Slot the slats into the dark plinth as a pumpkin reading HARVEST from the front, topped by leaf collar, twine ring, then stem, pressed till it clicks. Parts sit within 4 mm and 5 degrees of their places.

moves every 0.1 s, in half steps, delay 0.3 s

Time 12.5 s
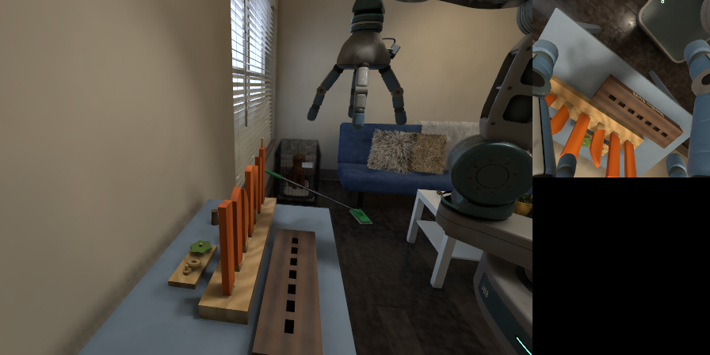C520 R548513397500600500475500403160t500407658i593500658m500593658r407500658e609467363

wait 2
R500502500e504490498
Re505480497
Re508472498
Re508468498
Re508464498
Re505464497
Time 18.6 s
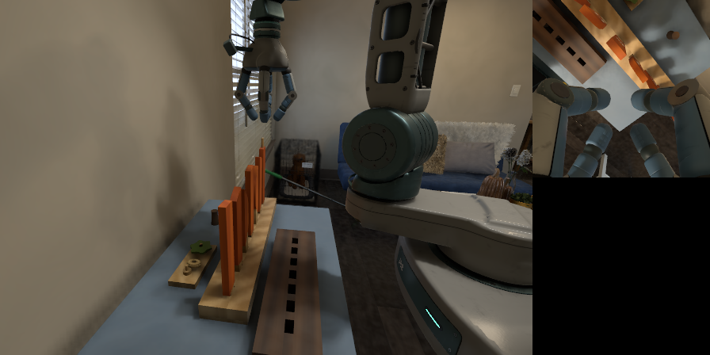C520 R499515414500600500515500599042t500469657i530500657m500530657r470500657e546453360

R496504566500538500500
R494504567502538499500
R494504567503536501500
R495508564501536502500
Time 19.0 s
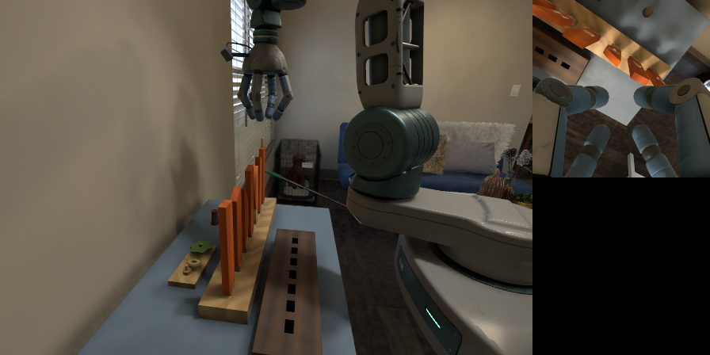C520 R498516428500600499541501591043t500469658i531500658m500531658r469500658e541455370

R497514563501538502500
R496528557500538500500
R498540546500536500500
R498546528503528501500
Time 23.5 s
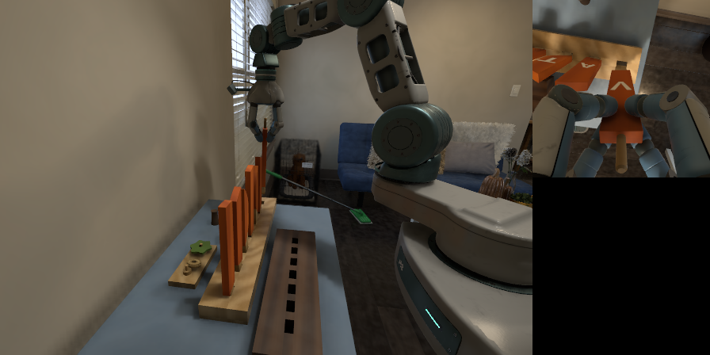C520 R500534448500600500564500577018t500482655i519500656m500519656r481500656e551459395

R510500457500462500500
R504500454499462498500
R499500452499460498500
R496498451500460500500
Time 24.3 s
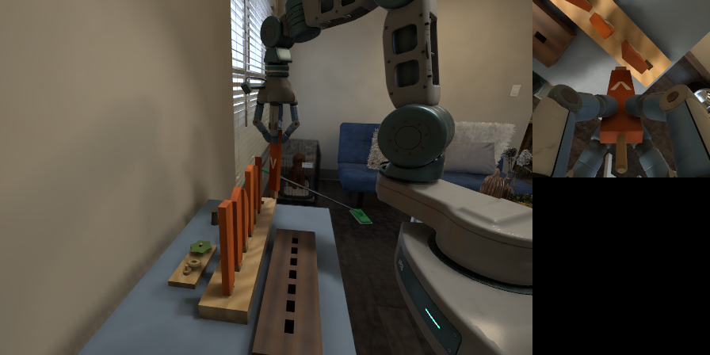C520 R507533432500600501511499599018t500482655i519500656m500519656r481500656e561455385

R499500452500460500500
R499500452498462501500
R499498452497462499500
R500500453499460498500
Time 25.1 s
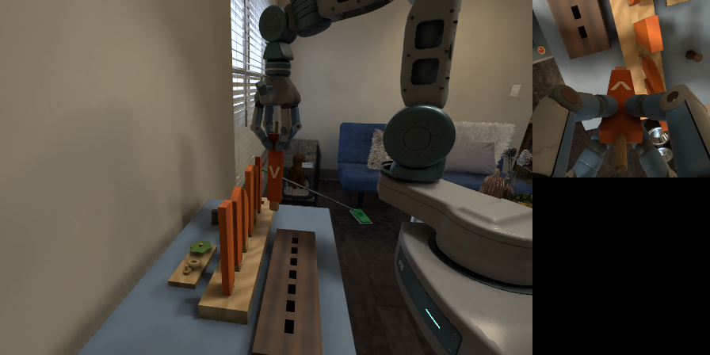C520 R506534412500600501455500589018t500482655i519500656m500519656r481500656e569453378

R499500452497460499500
R500500453497462499500
R500500453500462500500
R497500453500460500500
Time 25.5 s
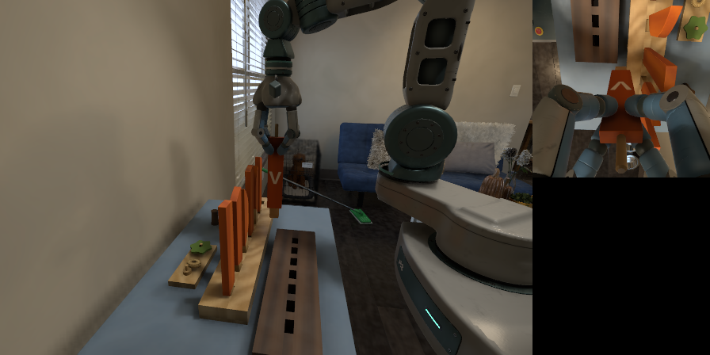C520 R505534402500600501431499572018t500482655i519500656m500519656r481500656e572453376

R498500450499460498500
R499498452499460498500
R500500453498460501500
R499500452498462501500
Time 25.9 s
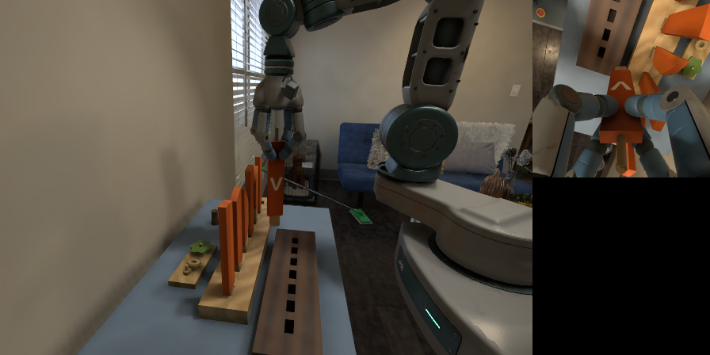C520 R505534390500600501411500546018t500482655i519500656m500519656r481500656e574453374

R499500452500462500500
R497500453500460500500t500520489i468499479m500467477r533499477
R497498453500460500500
R500498453499460498500
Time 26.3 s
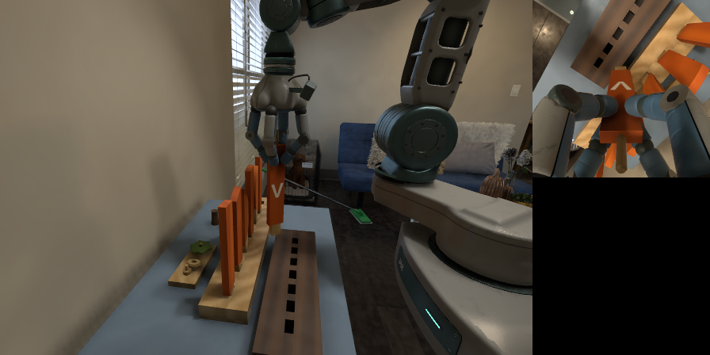C520 R505534382500600501403500523018t500482655i519500656m500519656r481500656e575454374

R499500452499460498500e495498509
R499500452498462501500e494498512
R502500453498462501500
R508500456500460500500
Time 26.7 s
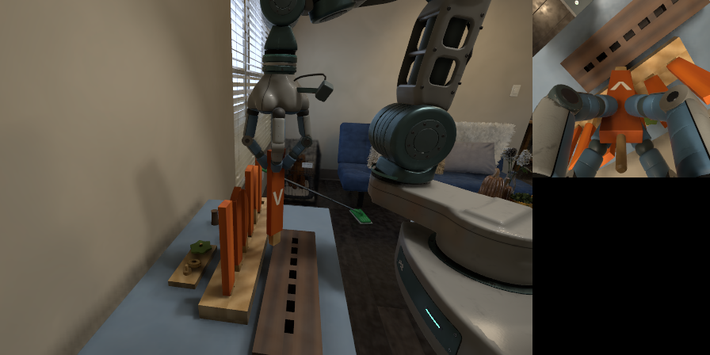C520 R505533371500600501400500493018t500482655i519500656m500519656r481500656e575454375

R519500462500460500500
R532500474498462501500
R541504485497462499500
R538514491499466498500
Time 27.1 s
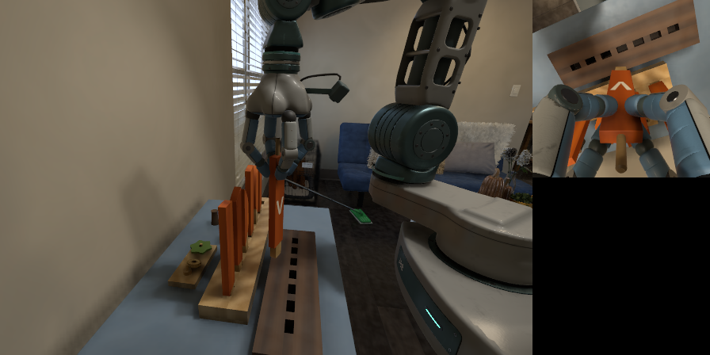C520 R505534362500600501406500465018t500482655i519500656m500519656r481500656e576454376

R525528497500478500500
R513530498500488500500
R504518500
hold
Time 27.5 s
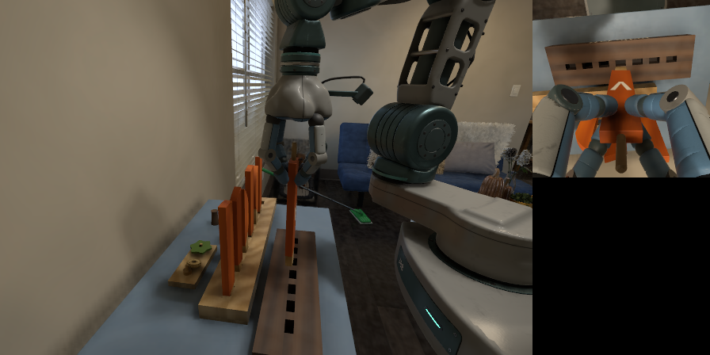C520 R513536358499600500418499442018t500482655i519500656m500519656r481500656e581455378

hold
hold
R500500500
R502502499
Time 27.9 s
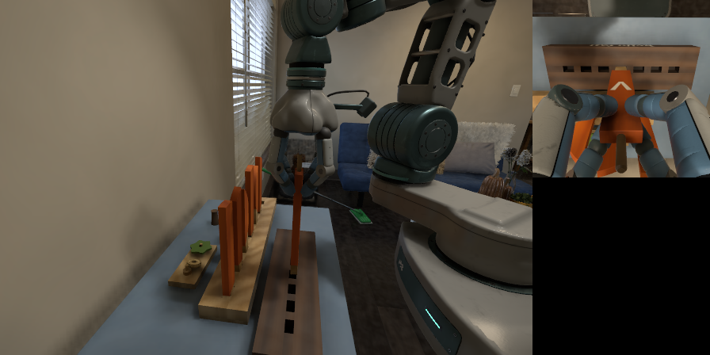C520 R514539358499600500420500440018t500482655i519500656m500519656r481500656e581455378

R502504499501502502500
R502506499
R501508497501500502500
R499510498
R500510500
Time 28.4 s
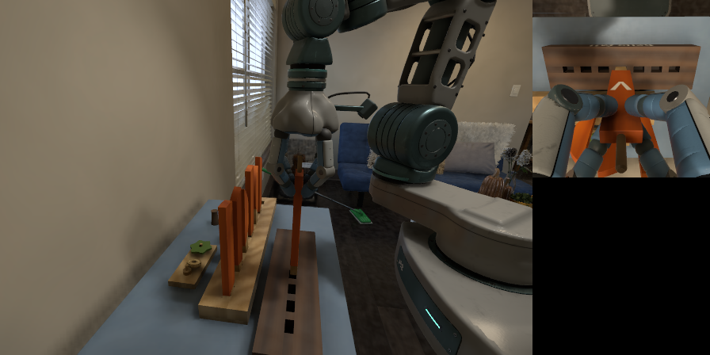C520 R514540358499600500420499441018t500482655i519500656m500519656r481500656e581455379

R501510502
R500510500i468499479r533499477
R500510500i468499479r533499477
R500510500i468499479r533499477
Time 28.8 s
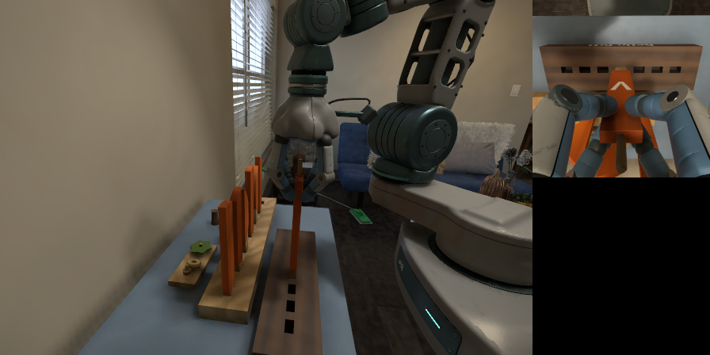C520 R514542358498600501420499440018t500482656i519500656m500519656r481500656e581455379

R500510500i468499479r533499477
R500510500i468499479r533499477
R500510500i468499479r533499477
R500510500i468499479r533499477
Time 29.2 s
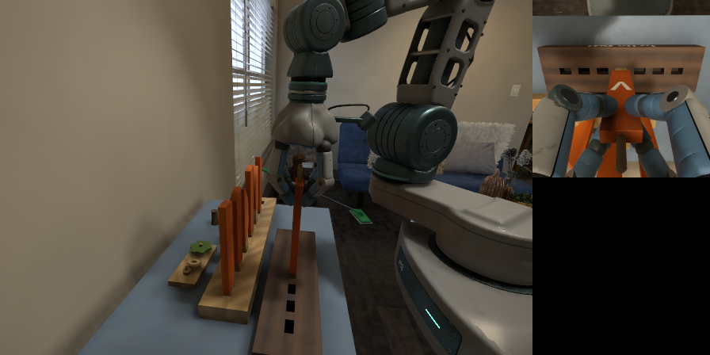C520 R514544358498600501420499440018t500482656i519500656m500519656r481500656e580455378

R500510500i468499479r533499477
R500508500t500511495i481499490m500480489r520499489
R500506500t500501499i498500499m500498499r502500499
Rt500498500i502500500m500502500r498500500
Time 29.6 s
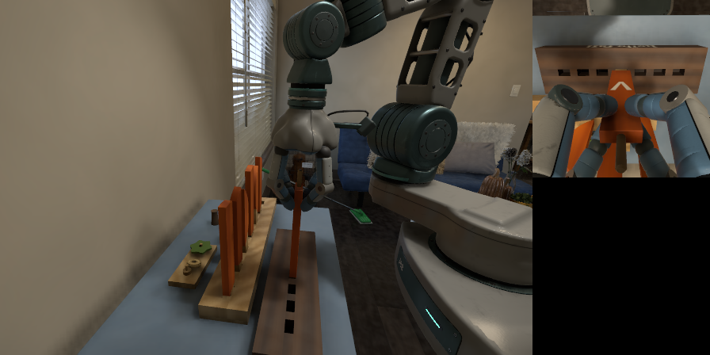C520 R514547358498600501420499440018t500482656i519500656m500519656r481500656e579454378

Rt500496500i504500500m500504500r496500500
Rt500491500i509500500m500509500r491500500
Rt500489501i511500500m500511500r489500500
Ri509500501m500509501r491500501
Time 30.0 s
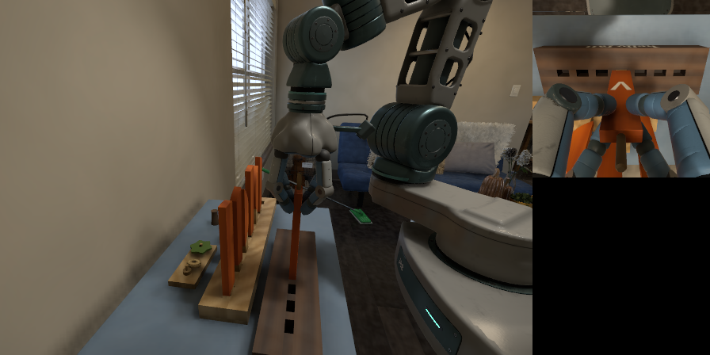C520 R514547358498600501420499440024t500479656i521500656m500521657r478500657e579454378

Rt500496501i505500501m500505501r496500501
R500484500i501500501m500501501
R500462500
R500432500
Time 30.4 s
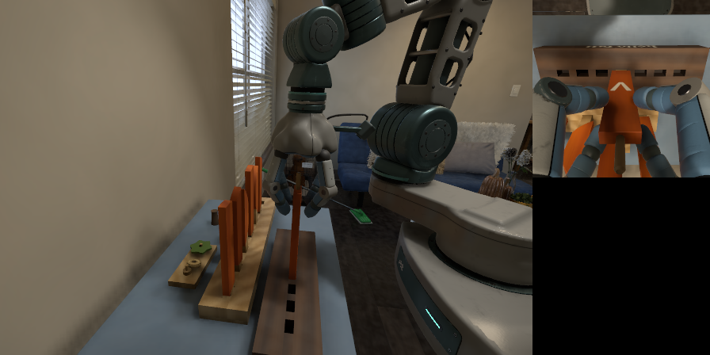C520 R514547358498600501420499440044t500468657i532500657m500532657r468500657e579454378

R499406503
R486408522
R470426548
R455466573499500498500
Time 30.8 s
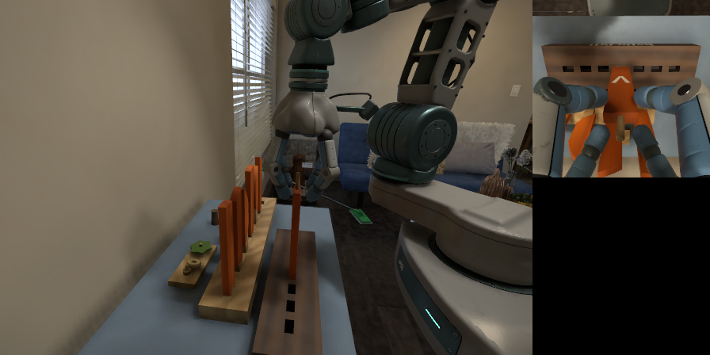C520 R514532359497600500420498440044t500468657i531500658m500531658r469500657e583456379

R447508588
R443536594501500497500
R443542594
R445542593
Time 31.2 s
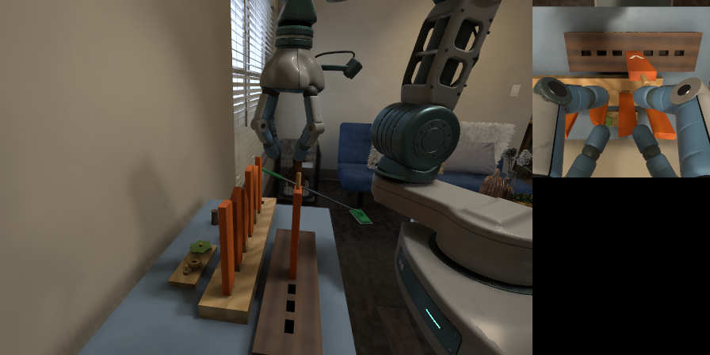C520 R506526372499600499420498440044t500468657i531500658m500531658r469500657e579454376

R447542592
R454536580e441510529
R465528561
R482516535
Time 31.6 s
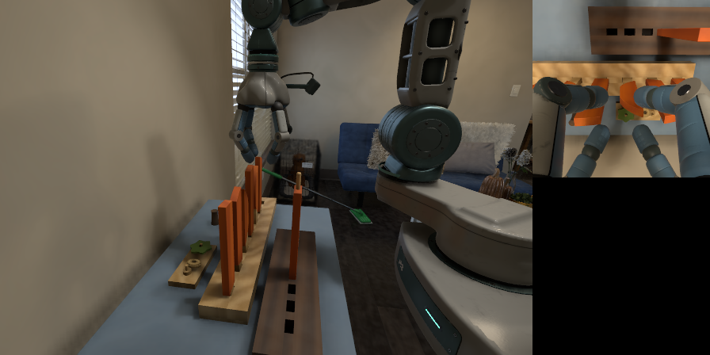C520 R495534391500600499420500440044t500468657i531500658m500531658r469500657e564454378

R491508513
R496502502500500500500
hold
R501500502
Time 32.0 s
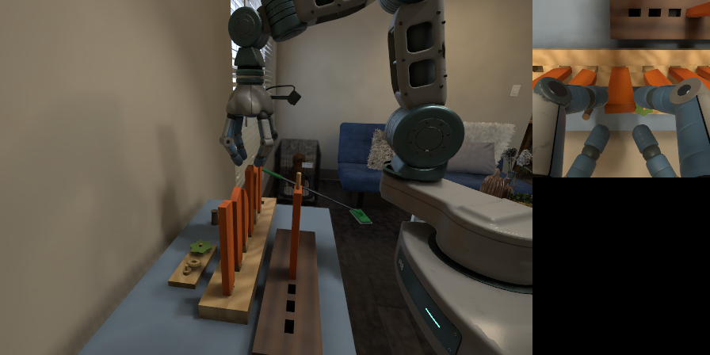C520 R490538399500600500420500440044t500468657i531500658m500531658r469500657e558455381

R500504500
R500514500
R500528500
R498542501
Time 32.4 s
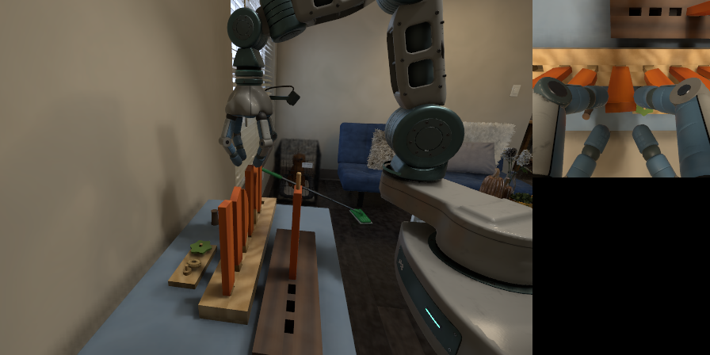C520 R490539399500600500420500440044t500468657i531500658m500531658r469500657e557455381

R500548500t500507500i492500500m500491500r508500500
R500542500t500511500i488500500m500488500r512500500
R500530500t500511500i488500500m500487500r512500500
R500514500t500510500i494500500m500494500r505500500
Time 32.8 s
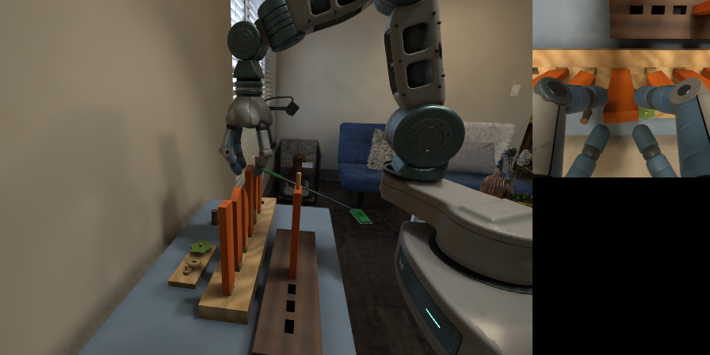C520 R490546399500600499420500440042t500469657i530500658m500530658r470500658e555456382

Rt500501500i498500499m500497499r502500499
Rt500509495i483500491m500483491r516500491
Rt500517489i470500482m500470481r530500482
Rt500523485i463500475m500463474r536500475
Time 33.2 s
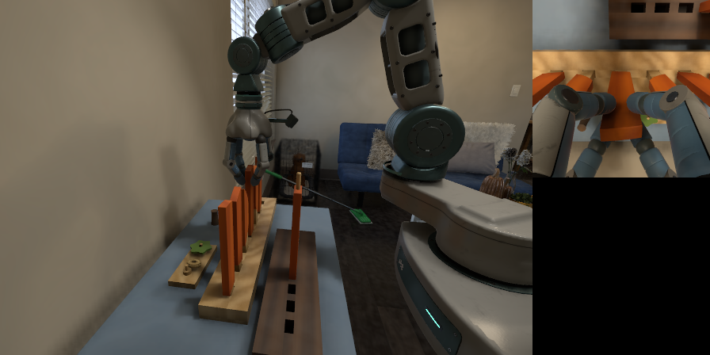C520 R490550399500600500420500440022t500479657i521500657m500520658r479500657e554456383

Rt500522487i465500476r534500477
Rt500521488m500465476
R500486500
R500466500
R500452500502506499500
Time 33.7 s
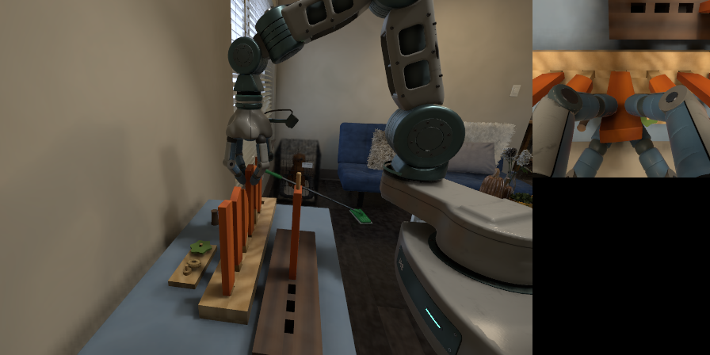C520 R490550399500600499420500440018t500481656i519500657m500518657r482500656e554456383

R500450500502512499500
R501460497500522500500
R503474496500532500500
R505482496500538500500
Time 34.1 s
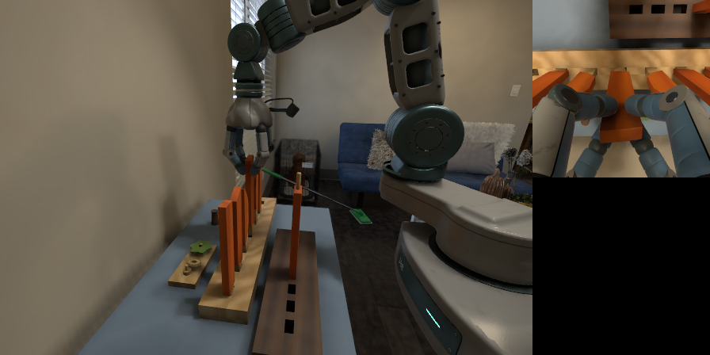C520 R490542399500600500418500443018t500481656i519500657m500518657r482500656e556455381

R506484495500540500500
R507484492500540500500
R508486489500538500500
R510488489500538500500
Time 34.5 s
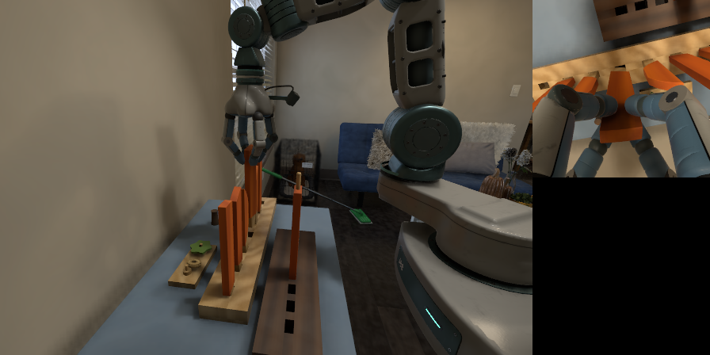C520 R491537399500600500406500466018t500481656i519500657m500518657r482500656e559454380

R512490488500540500500
R512494488500540500500
R512496488499538498500
R513498485499538498500
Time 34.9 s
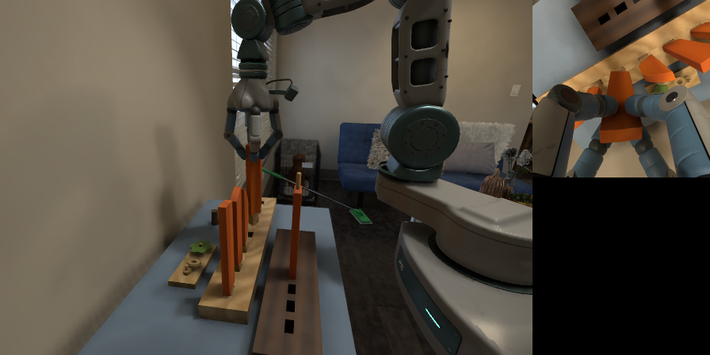C520 R493534396499600501400499499018t500481656i519500657m500518657r482500656e561454378

R513498485500538500500
R513498485500540500500
R514498487500540500500
R514500487500538500500e515500499
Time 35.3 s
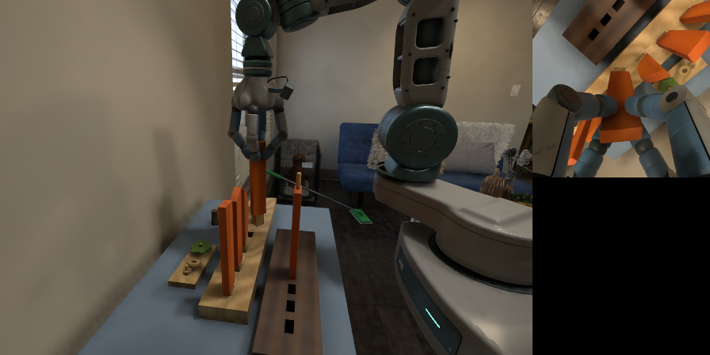C520 R496534393500600501403500523018t500481656i519500657m500518657r482500656e564453376

R514500487500538500500
R514500487500540500500
R511500486500540500500
R511500486500538500500
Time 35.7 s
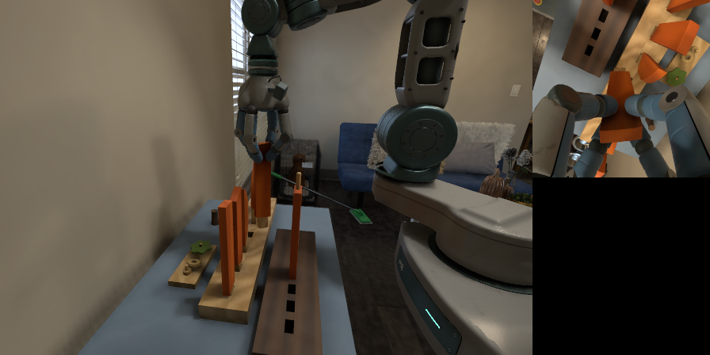C520 R498534390500600501413499550018t500481656i519500657m500518657r482500656e567453376

R514500487500538500500
R514500487500540500500
R513498485500540500500
R513498485499538498500
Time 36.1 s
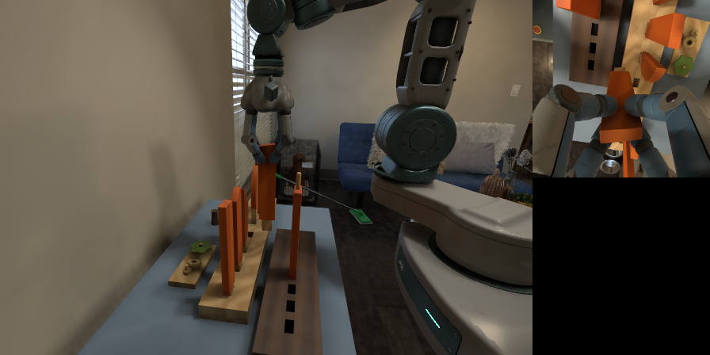C520 R501534388500600501431499573018t500481656i519500657m500518657r482500656e570453374

R513500485499538498500
R513500485500540500500
R514500487500540500500
R514500487500538500500
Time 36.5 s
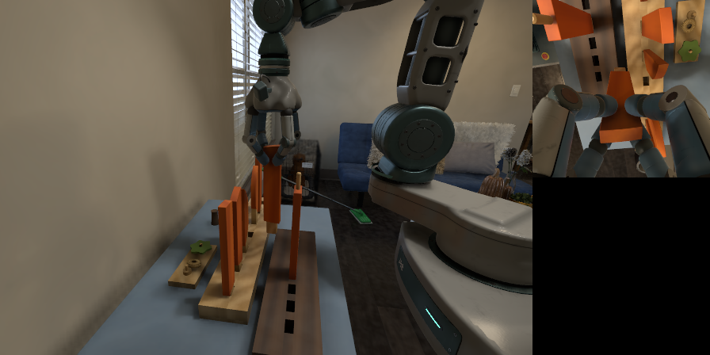C520 R504534384501600501455499589018t500481656i519500657m500518657r482500656e573453373

R512500488500538500500
R511500486500540500500e514502502
R513500485500540500500
R514498487500538500500
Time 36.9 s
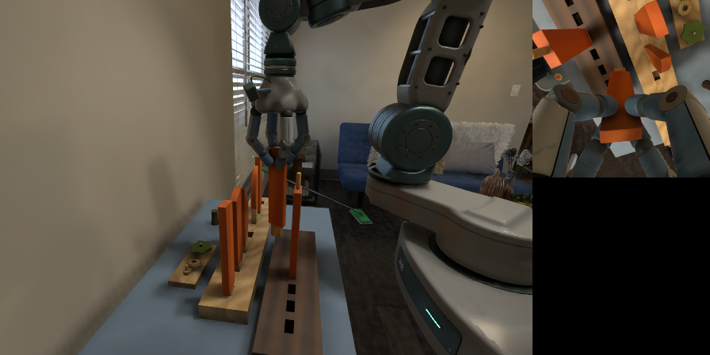C520 R506534382501600501482499598018t500481656i519500657m500518657r482500656e576454371

R513498485500538500500
R513500485500540500500
R514500487499540498500
R514500487499538498500
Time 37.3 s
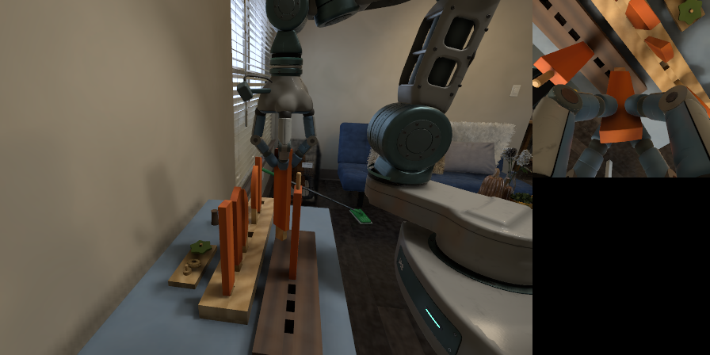C520 R509534378501600501511499599018t500481656i519500657m500518657r482500656e579455371

R514500487500538500500
R514500487500540500500
R514500487500540500500
R511502486500538500500
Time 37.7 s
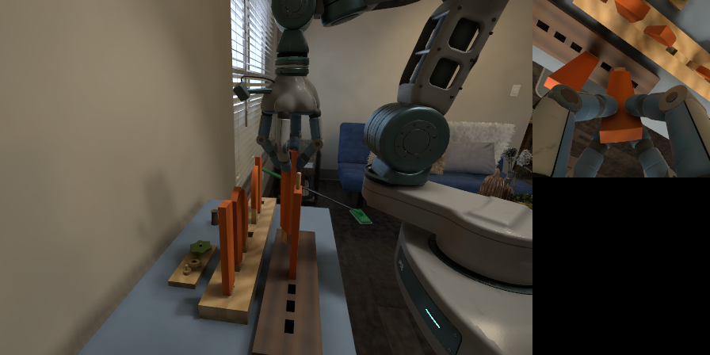C520 R512534376501600501539499592018t500481656i519500657m500518657r482500656e582456369

R510504484500538500500
R508508485499540498500
R507510488499540498500
R505518487500530500500e504504500
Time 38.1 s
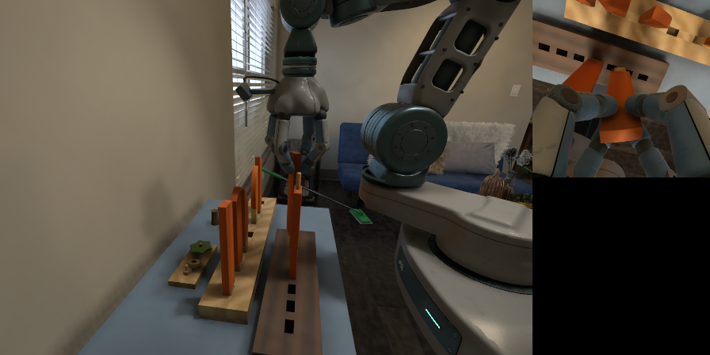C520 R514535373501600500564499577018t500481656i519500657m500518657r482500656e585458368

R501526484500518500500t500520489i465501476m500465475r533501478
R501522488500508500500
hold
R502500499
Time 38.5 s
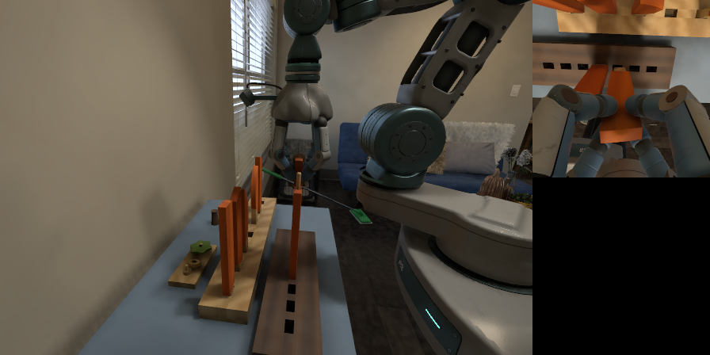C520 R516539370502600500579498561018t500481656i519500657m500518657r482500656e585459367

hold
hold
R500500500
R500504500
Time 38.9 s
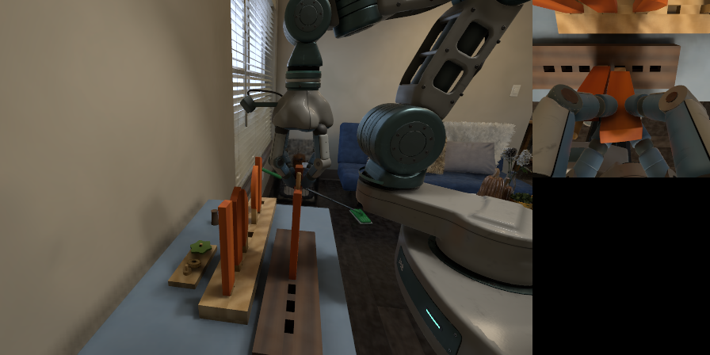C520 R515540369502600500580499560018t500481656i519500657m500518657r482500656e585459367

R501508497503500501500
R501510497
R499510498
R500510500
R500510500
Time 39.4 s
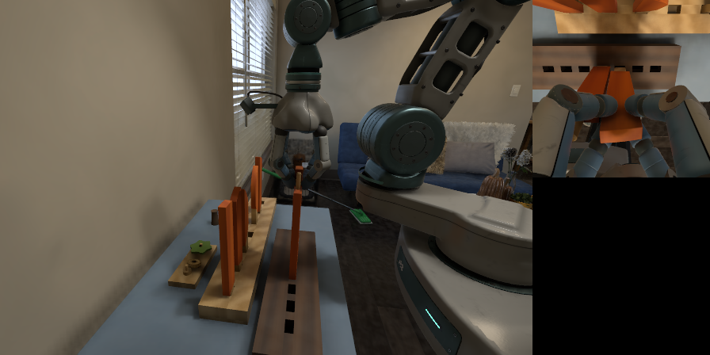C520 R516541369501600501580498560018t500481656i519500657m500518657r482500656e585459367

R500510500
R500512500i465501475r533501478
R500512500
R500510500
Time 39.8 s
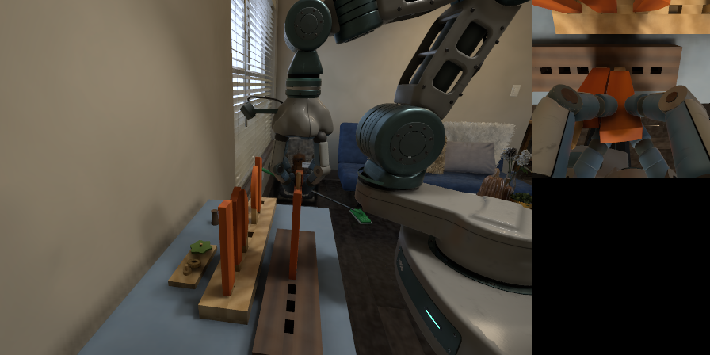C520 R515543369501600501580498560018t500481656i519500657m500518657r482500656e584459367

R500510500
R500510500
R500510500
R500510500t500513493i476501485m500476485r523501487e495494509
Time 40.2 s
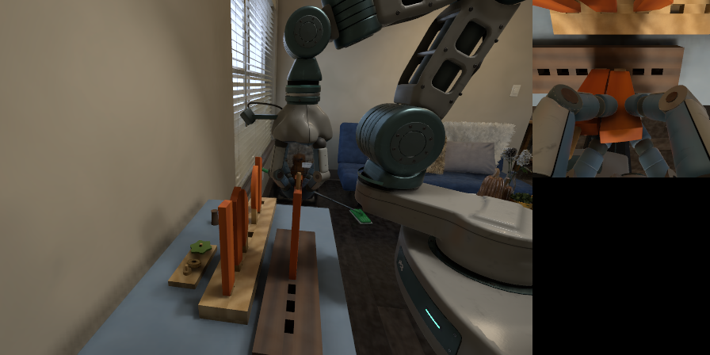C520 R515546369501600501580498560018t500481656i519500656m500518657r482500656e583458367

R500508500t500503498i494500497m500494497r506500497e496494511
Rt500498500i502500500m500502500r498500500
Rt500497500i503500500m500504500r496500500
Rt500494500i507500500m500508500r493500500
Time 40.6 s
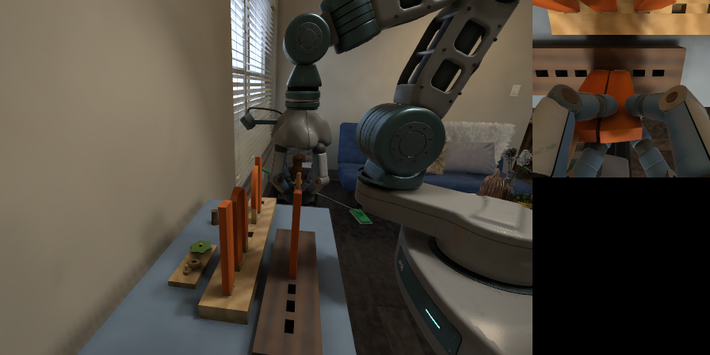C520 R515548368502600501580498560019t500481656i519500657m500519657r481500656e582458368

Rt500489501i511500500m500512500r489500500
Rt500489501i511500500m500511500r489500500
Rt500494501i506500500m500506500r494500500
R500488500t500499501m500501501r498500501
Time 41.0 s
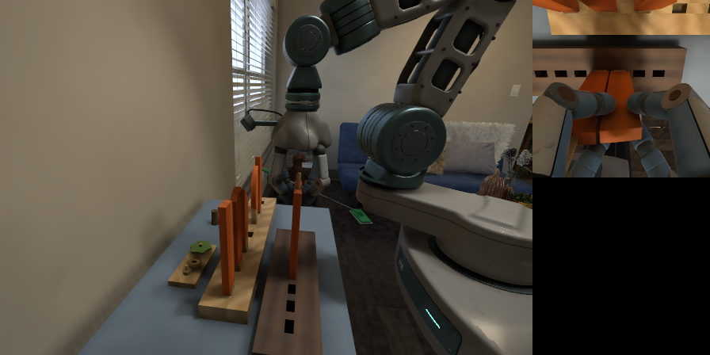C520 R515548369501600501580498560029t500476656i524500657m500524657r476500656e582458368

R500468500i500500501
R500442500m500499500
R499414498
R485402492
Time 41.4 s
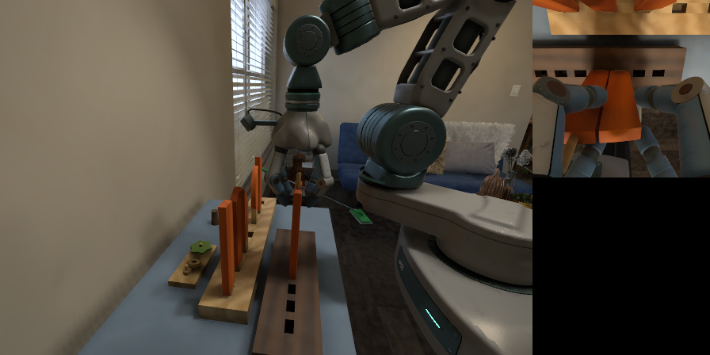C520 R515546369501600501580498560045t500468657i532500657m500532657r468500657e583458368

R464408480
R440434467499502498500e440480496
R418470453
R406498448498500501500
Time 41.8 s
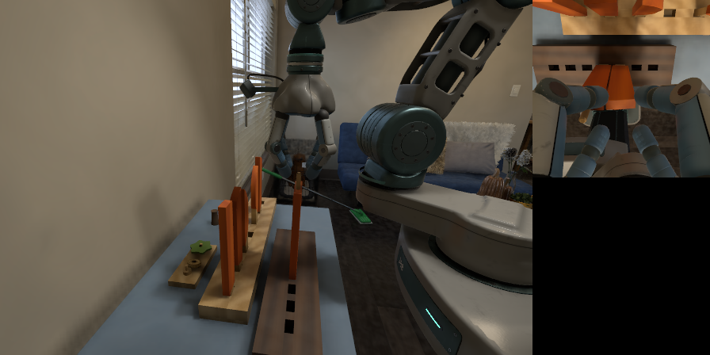C520 R514529368500600501580499560044t500469658i532500658m500531657r468500657e584459368

R400512444
R411530449
R427558460
R451570472
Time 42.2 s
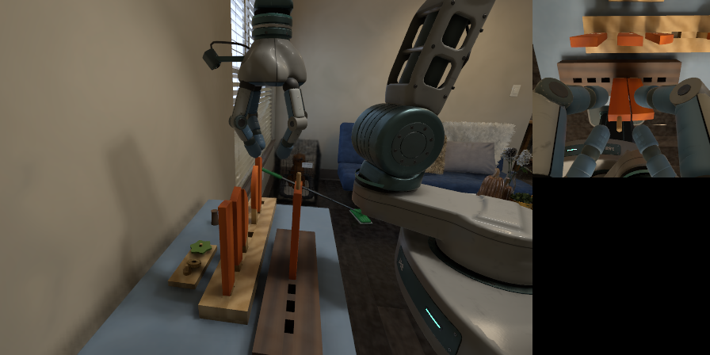C520 R496523358501600500580499559044t500469658i532500658m500531657r468500657e565454364

R478564486
R496542495
R500520500
hold
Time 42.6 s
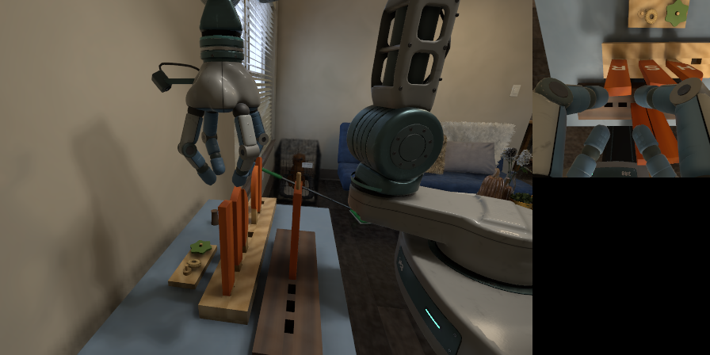C520 R483534350501600500580499560044t500469658i532500658m500531657r468500657e552453360

hold
hold
R501512502
R500526500
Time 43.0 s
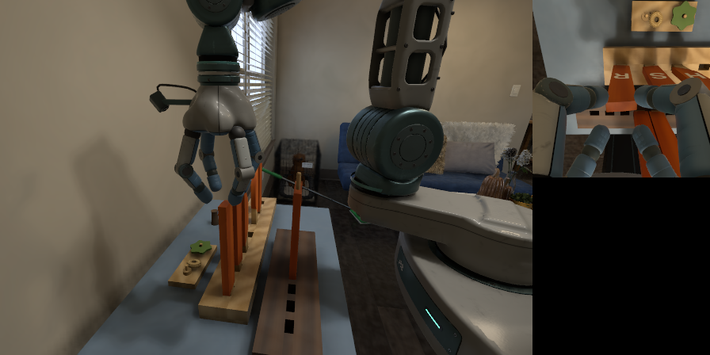C520 R483538350500600500580500560044t500469658i532500658m500531657r468500657e551453360

R502542499
R502552499t500506500i493500500m500495500r506500500
R503548501499498503500t500512500i487500500m500489500r512500500
R501534502t500512500i487500500m500489500r512500500
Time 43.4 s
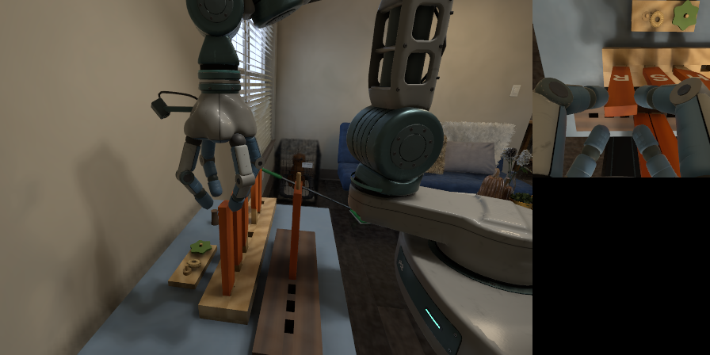C520 R483543350500600500580500560044t500469658i532500658m500531657r468500657e550453360

R501516502i492500500m500488500r511500500
R500504500t500501500i494500500m500495500r502500500
Rt500509495i486500493m500488494r513500493
Rt500518489i472500483m500475484r526500483
